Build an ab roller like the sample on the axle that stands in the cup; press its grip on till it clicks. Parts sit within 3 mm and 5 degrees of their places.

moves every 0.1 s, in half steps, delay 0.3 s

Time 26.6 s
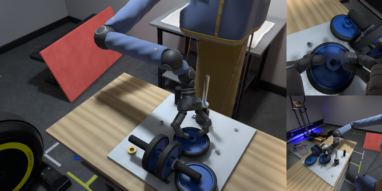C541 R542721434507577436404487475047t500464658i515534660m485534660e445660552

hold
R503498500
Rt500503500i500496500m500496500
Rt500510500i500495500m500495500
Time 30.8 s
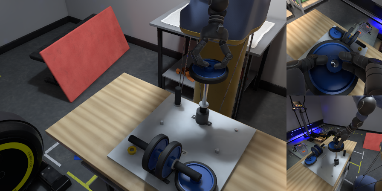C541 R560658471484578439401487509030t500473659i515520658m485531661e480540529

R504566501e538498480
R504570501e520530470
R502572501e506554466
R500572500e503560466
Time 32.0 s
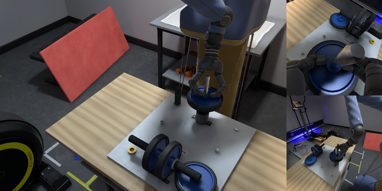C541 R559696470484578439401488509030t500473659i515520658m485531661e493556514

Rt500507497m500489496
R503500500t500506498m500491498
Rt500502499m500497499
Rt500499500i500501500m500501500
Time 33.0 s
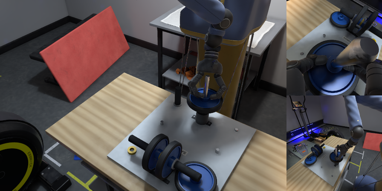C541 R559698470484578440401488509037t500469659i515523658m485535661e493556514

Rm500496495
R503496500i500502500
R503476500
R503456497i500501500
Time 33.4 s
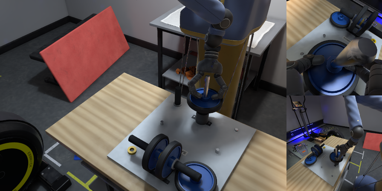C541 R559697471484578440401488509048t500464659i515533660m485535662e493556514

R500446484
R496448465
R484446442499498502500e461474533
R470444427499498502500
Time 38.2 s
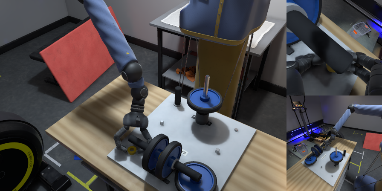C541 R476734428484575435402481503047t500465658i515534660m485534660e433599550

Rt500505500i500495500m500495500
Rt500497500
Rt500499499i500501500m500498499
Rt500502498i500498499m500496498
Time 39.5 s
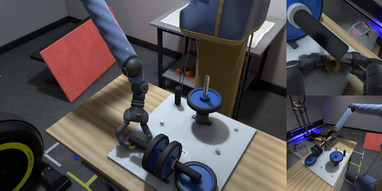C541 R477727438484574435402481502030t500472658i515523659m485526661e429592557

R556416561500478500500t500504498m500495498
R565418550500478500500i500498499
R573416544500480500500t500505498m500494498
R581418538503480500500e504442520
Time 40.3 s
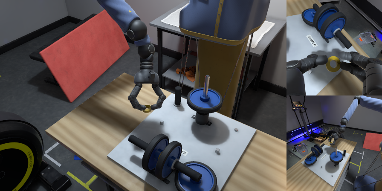C541 R498696460501574433405481477028t500473658i515520659m485526661e424568574

R594428520501480498500t500505499i500501500m500493498
R598432518500480500500t500505498i500500499
R599434517500478500500t500506498i500499500m500492497e533450483
R602438516500478500500t500505498m500493497
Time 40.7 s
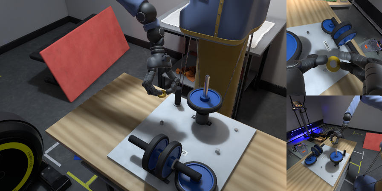C541 R516681465511574434409481463027t500473659i515519659m485525661e429557573

R602444514500480500500i500500501
R607456513501480498500t500503499i500501501m500494498
R610468510501480498500e544476458
R598482505500484500500
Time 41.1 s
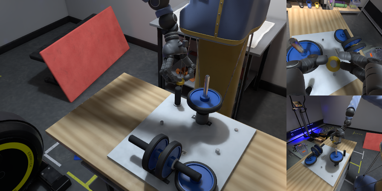C541 R537668469521574436416480450026t500473659i515519659m485526661e437546568

R580494503500490500500
R547500501500494500500
hold
hold
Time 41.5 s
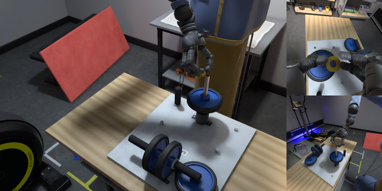C541 R557663471528574439422480440027t500473659i515519659m485526661e448541557

R500498503
R504498501
hold
hold
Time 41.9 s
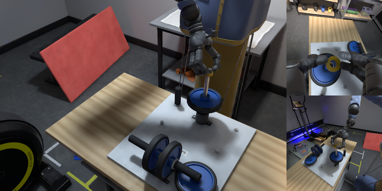C541 R561663471529574440423481439027t500473659i515519659m485526661e449541556

R506500500
hold
hold
hold
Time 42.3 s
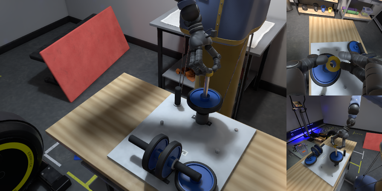C541 R561663471529574440423481439027t500473659i515519659m485526661e449541556

R503508503506500500500
R505518504510500498500
R505524504
R504528501e494522489
R502542501e494534482
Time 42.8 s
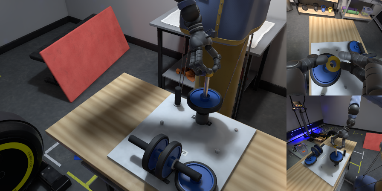C541 R561665471530576442423483438027t500473659i515519659m485526661e449542555

R503556500e491550477
R504570501e487564473
R503572500e487568473
R502568501
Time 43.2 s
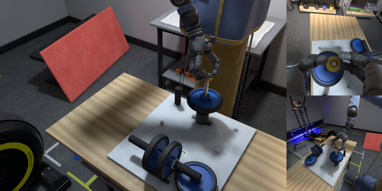C541 R561672471530576443423484438027t500473659i515519659m485526661e448549551

R503564503
R503548503
R503532500
R504516501
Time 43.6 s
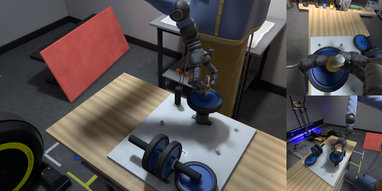C541 R561687471530576443423484438027t500473659i515519659m485526661e447562545

hold
hold
Rt500502499m500497499
Rt500500499m500499500
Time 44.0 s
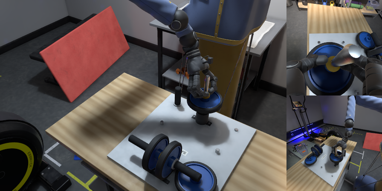C541 R561693471530576443423484438027t500473659i515519659m485525661e446566544

Rt500498500i500502500m500501500
Rt500497500i500503500m500503500
Rt500496500i500505500m500504500
Rt500492501i500511500m500508499
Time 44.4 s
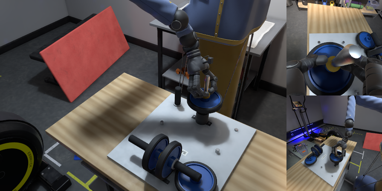C541 R561693471530576443423484438029t500472659i515520659m485526661e446566544

Rt500493500i500512501
Rt500496500
Rt500499499
hold
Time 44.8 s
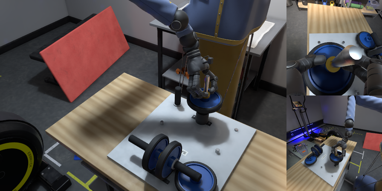C541 R561693471530576443423484438044t500465659i515529660m485533660e446566544

R503486500i500501500
R503464500i500501500e502468513
R509454489505508497500
R519458469513520490500
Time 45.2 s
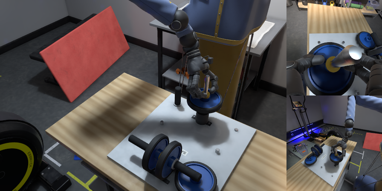C541 R561693471530576443423484438048t500464658i515534660m485535660e446566544

R526470448523538483500e526498472
R526476436531556474500e527524463
R523482430537568469500e538520456
R520486425537574469500e550506451
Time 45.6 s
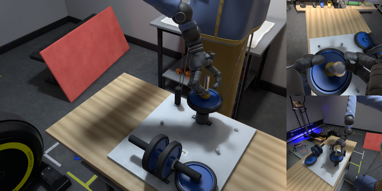C541 R565684464527580447412499453048t500464658i515534660m485535660e451559541

R520492425536580470500e557510446
R516500426533582473500e557520446
R509508426534582476500
R503514426532584478500
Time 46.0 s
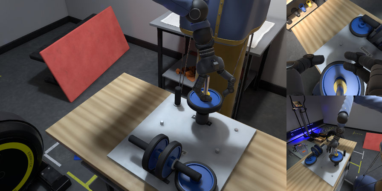C541 R568683448520588457404526509048t500464658i515534660m485535660e461562531

R498522429528584482500
R495528429526586485500e564532450
R491534434525588487500e569532451
R488538440522588490500
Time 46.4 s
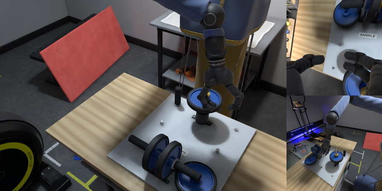C541 R567686435513594468427531561048t500464658i515534660m485535660e473569520

R486546443521588494500
R483550446520590496500
R483554449515582497500
R482560450510568501500
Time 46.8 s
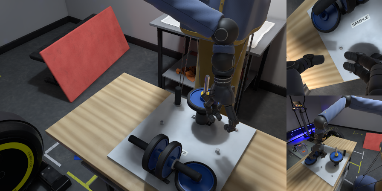C541 R564695422504598481481520596048t500464658i515534660m485535660e486578510

R484562454506546502500
R486560461502522504500
R489548472
R496524486
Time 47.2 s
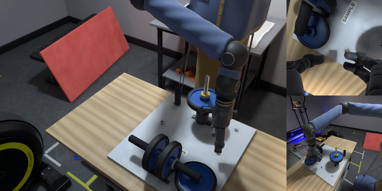C541 R560707411498600491530510595048t500464658i515534660m485535660e499592503

hold
hold
R500496503
R500498503500500500500
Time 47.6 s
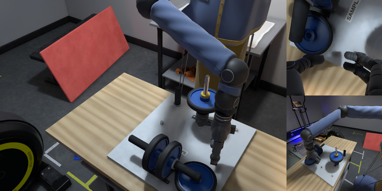C541 R559714407497599491532510594048t500464658i515534660m485535660e503597501

R500500500
R491518495
R481538492
R475550489
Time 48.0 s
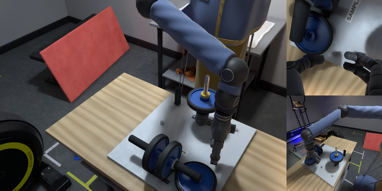C541 R559714407497599490532510594048t500464658i515534660m485535660e503597501

R475550489
R482544493
R488534495
R496518499
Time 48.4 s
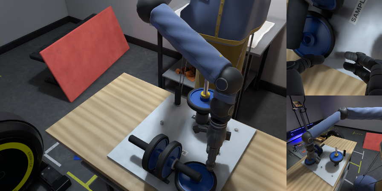C541 R554724405497600491532510594048t500464658i515534660m485535660e503603501

hold
hold
R502498501
hold
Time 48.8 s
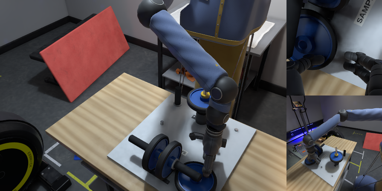C541 R552729404497599491532510594048t500464658i515534660m485535660e503606501

hold
R499496502
R496496505
hold
R500498503
hold
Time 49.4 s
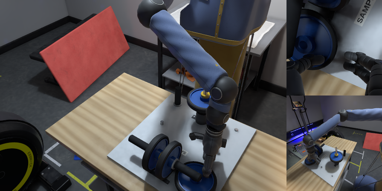C541 R552729404497599490532510594048t500464658i515534660m485535660e503606501

hold
R509500505e510500495
R516500509
R524500512
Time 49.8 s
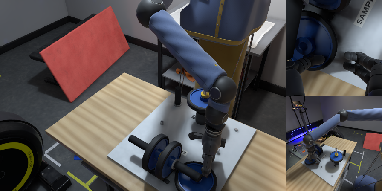C541 R552729404497599490532510594048t500464658i515534660m485535660e503606501

R530498518
R540498524t500501500
R548498530
R555498534
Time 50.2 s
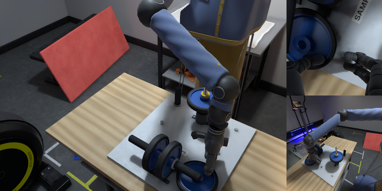C541 R557729407496599490532510594049t500463659i515534660m485535660e504606501

R554498533
R552498532
R546498526
R530498518
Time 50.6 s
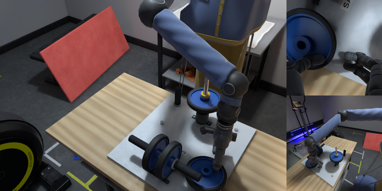C541 R568729413496599490532511594048t500464659i515534660m485535660e505606500

hold
hold
hold
R502474501
